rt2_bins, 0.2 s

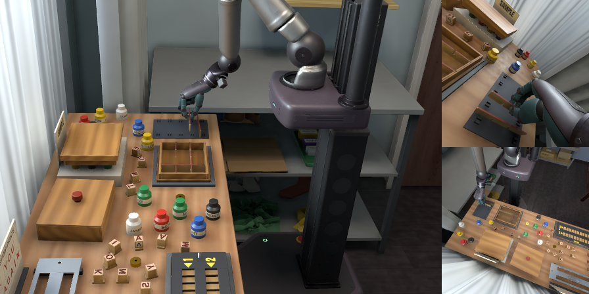R 403 -138 852, 7 0 -100, 100 1 7, 0, tips 15 41 124, 24 54 125, 6 54 125, -9 41 58, -21 40 53. Base. Camera 465 1538 1693, -9 -86 -50, -100 8 5

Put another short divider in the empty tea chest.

0 129 142 141 128 128 153 255 128 128 129 128 128 128 128 128 128 127 129 128 128 128 128 128 128 128
